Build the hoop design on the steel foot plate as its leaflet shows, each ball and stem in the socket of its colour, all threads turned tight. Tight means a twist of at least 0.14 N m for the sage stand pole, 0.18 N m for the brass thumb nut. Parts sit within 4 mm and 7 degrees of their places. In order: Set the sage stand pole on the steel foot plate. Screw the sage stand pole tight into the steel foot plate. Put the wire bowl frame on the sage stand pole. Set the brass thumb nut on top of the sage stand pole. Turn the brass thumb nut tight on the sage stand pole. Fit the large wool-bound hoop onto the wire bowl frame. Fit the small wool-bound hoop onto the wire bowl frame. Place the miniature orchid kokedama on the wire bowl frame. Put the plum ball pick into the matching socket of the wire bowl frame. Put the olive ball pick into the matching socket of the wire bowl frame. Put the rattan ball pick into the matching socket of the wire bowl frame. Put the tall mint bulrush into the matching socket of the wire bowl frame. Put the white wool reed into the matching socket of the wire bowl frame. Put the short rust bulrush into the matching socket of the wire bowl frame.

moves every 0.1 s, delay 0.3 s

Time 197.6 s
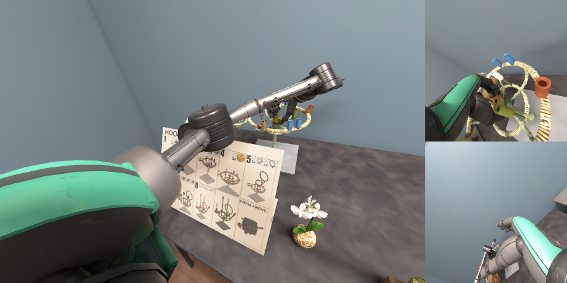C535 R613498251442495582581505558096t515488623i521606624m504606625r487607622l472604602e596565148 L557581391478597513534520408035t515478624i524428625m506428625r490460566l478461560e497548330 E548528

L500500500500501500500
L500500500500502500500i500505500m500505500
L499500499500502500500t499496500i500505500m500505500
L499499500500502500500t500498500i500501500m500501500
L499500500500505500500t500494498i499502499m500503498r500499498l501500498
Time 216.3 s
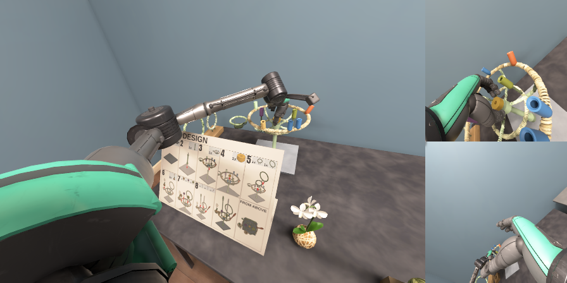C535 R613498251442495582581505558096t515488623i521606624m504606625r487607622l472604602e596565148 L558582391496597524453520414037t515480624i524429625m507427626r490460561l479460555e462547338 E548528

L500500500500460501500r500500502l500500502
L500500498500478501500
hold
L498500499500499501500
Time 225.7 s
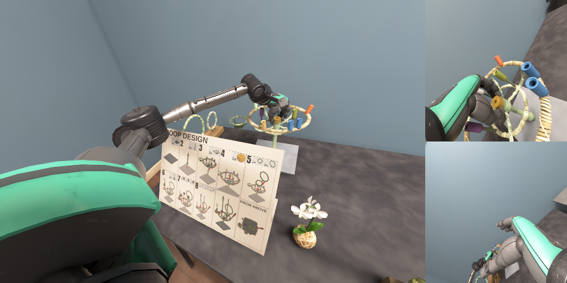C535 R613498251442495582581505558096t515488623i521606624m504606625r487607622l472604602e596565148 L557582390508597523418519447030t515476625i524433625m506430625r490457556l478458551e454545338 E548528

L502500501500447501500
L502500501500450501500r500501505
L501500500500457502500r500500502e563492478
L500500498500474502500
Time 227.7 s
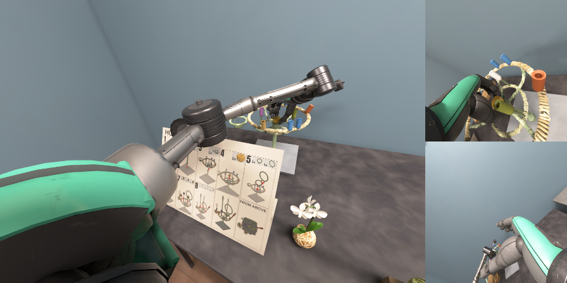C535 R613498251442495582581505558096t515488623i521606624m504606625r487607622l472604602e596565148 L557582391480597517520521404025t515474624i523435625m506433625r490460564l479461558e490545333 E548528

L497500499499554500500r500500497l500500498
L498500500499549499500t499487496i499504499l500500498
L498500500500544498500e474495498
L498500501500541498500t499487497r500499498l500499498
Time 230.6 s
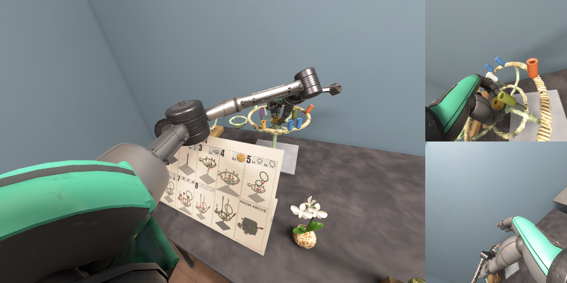C535 R613498251442495582581505558096t515488623i521606624m504606625r487607622l472604602e596565148 L557582391484597518510520403036t515479625i524428625m506428625r490460564l479461557e485545335 E548528

hold
hold
hold
L500500499500501500500t500493499i500504500m500505500
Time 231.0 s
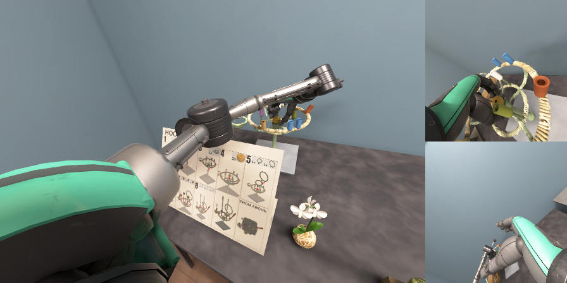C535 R613498251442495582581505558096t515488623i521606624m504606625r487607622l472604602e596565148 L557582391478597513534520408036t515479625i524428625m506428625r490460566l479461559e497544331 E548528

hold
L499500500500501500500t500494500i500504500m500505500
L499500500500502500500t500496500i500504500m500505500
Lt500502500i500504500
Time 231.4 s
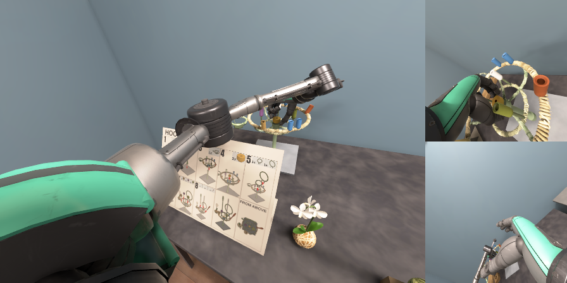C535 R613498251442495582581505558096t515488623i521606624m504606625r487607622l472604602e596565148 L557582391478597513533520408035t515478625i524428625m506429625r490460566l479461559e496545331 E548528

L500500500500505500500i500504500m500500499e493497504
L500500500500521500500t500495499i500501500m500502499e469498513
L499499499500539500500t500489498i499502499m500505498r500500497l500499498
L496499498499550500500t501485497i499503499m500507498l501500497
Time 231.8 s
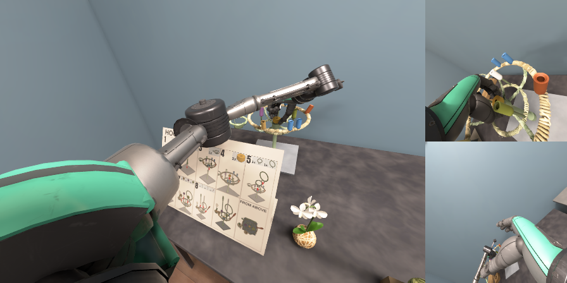C535 R613498251442495582581505558096t515488623i521606624m504606625r487607622l472604602e596565148 L557582391478597514531520407025t515474625i524434625m506434626r490460566l479461559e495545331 E548528

L496499499499553499500l501499497
L496499500500554499500t499487497i500504499m499507498r500500497l501499498e437499505
L496500500500554499500l501499498e447497500
L497500500500549499500r500500497l500500498e462497498
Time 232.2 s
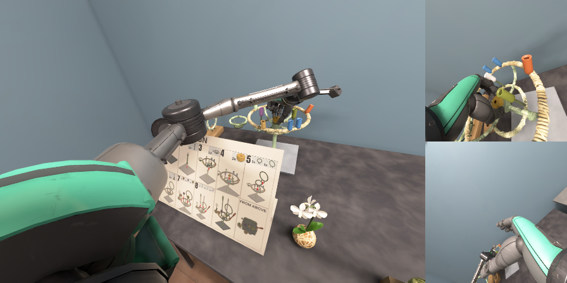C535 R613498251442495582581505558096t515488623i521606624m504606625r487607622l472604602e596565148 L557582391486597522484519403023t516473624i523436625m507434625r490460564l479461558e476545337 E548528

L497500501500542499500m500507497r500500497l500500498
L497499502500538499500
L498499503499537499500r500499497l500499498
L498499503499538499500
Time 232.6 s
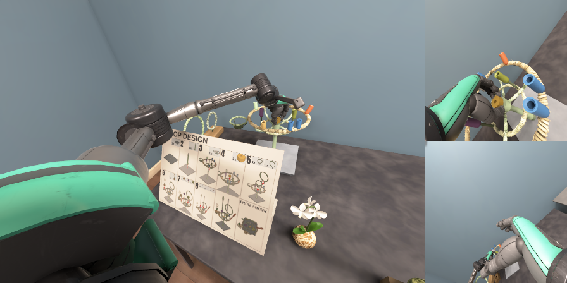C535 R613498251442495582581505558096t515488623i521606624m504606625r487607622l472604602e596566148 L557583390504597524422519441022t516472624i524436625m506434626r490460561l479460555e455545338 E548528

L499499503500534498500
L500499502500520498500t498488497r499499499l500499498
hold
L501499501500501499500
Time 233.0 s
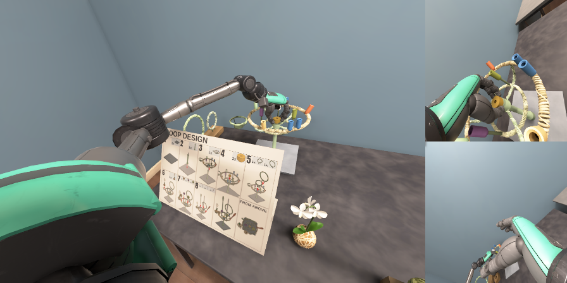C535 R613498251442495582581505558096t515488623i521606624m504606625r487607622l472604602e596565148 L556582390516597518402518490022t517472624i524436625m506434625r490459558l479459553e454546338 E548528

Lt497487497r500499499
hold
Lt498492498i500502500m500505499
L501499501500499500500t500498500i500501500m500501500e499496500
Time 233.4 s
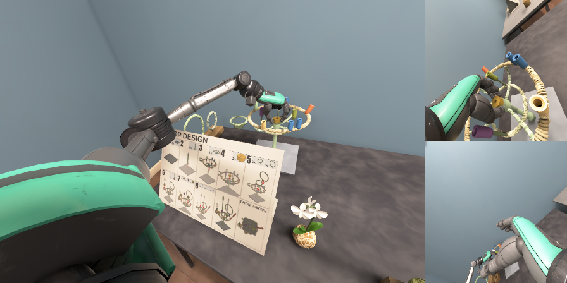C535 R613498251442495582581505558096t515488623i521606624m504606625r487607622l472604602e596565148 L556582390520597515402519508022t517472625i524436625m506434625r490458557l478458551e457547338 E548528

L501499501500494500500t500501500i500499500m500499500r500501501
L501500501500481500500t500501500i500498500m500498500
L502500500500469500500t500501500i500497500m500498500
L502499499500465500500t500502500i500497500m500497500
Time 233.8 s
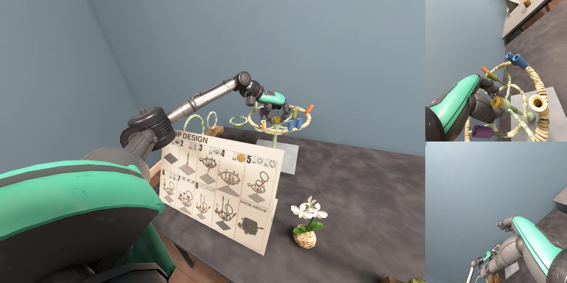C535 R613498251442495582581505558096t515488623i521606624m504606625r487607622l472604602e596565148 L556582390520597515402519507023t516473625i524436625m506434626r490457556l478458551e457547338 E548528

L502499498501464500500t500505500i500495500m500495500r500501502l500501501
L503499499501462500500t499504499l500501503
L503499500501459500500i500496500r500501506l501503504
L503500501500452500500r500500504l501502506
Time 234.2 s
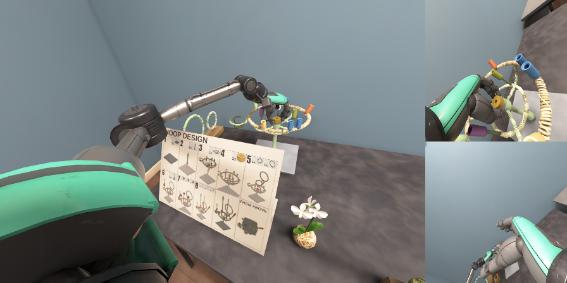C535 R613498251442495582581505558096t515488623i521606624m504606625r487607622l472604602e596565148 L557582390513597521406519471028t516475625i524433625m506432626r490459557l478458551e452544338 E548528

L503499501501447500500t499500500r500500503l500500504
L503499501501445501500r500500502l500500503
L503499501500446501500r500500502l500500502
L502500502500450501500r500500502e569496483
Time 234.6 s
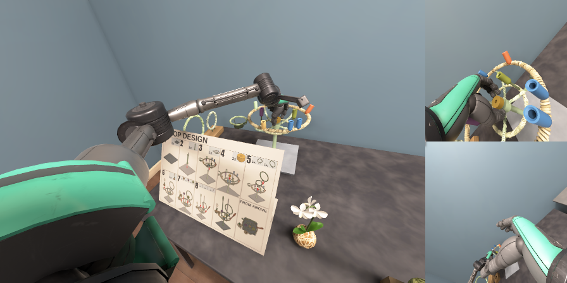C535 R613498251442495582581505558096t515488623i521606624m504606625r487607622l472604602e596565148 L557583390499597524440519422036t516479624i524428625m506427626r490460562l479461555e460543339 E548528

L501500501500456502500r500500502l500500502
L500499499500472502500r500500502
hold
hold
